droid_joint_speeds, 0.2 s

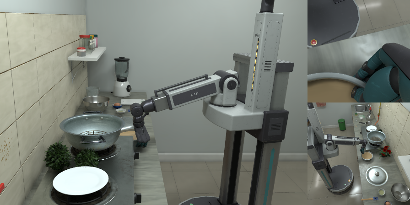R joints 4 73 55 -2 -84 -118, 517 -77 35, 9 -56 -82, -44 72 -54, 0, tips 15 41 120, 21 55 121, 4 57 122, -13 53 120, -28 52 107. Torso joints 713. Base. Camera 920 1499 756, -27 -92 -28, -96 28 3

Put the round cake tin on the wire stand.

[0.02, 0.11, -0.017, 0.00, -0.11, -0.02, 1.00, 0.000, 0.000, 0.000, 0.000, 0.000, 0.000, 0.000, 0.000, 0.000, 0.000, 0.000, 0.000, 0.000, 0.000, 0.000, 0.001, 0.000, 0.000, 0.00]
